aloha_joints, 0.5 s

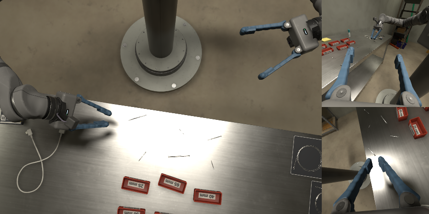R joints -12 76 8 119 -96 72 -54, 437 -329 952, 29 60 -74, 82 -55 -13, 18. L joints 10 37 0 117 -90 92 -85, 414 141 1054, 1 -99 -12, -100 -1 -1, 124. Camera 568 -181 1808, -12 3 -99, 32 95 -1
[0.179, 0.654, -0.007, 2.040, -1.563, 1.605, -1.476, 1.00, -0.206, 1.321, 0.145, 2.075, -1.677, 1.262, -0.939, 0.15]

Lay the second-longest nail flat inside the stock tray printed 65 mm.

[0.177, 0.654, -0.005, 2.040, -1.562, 1.605, -1.477, 1.00, 0.539, 1.142, -0.501, 2.029, -2.086, 1.739, -1.129, 0.11]
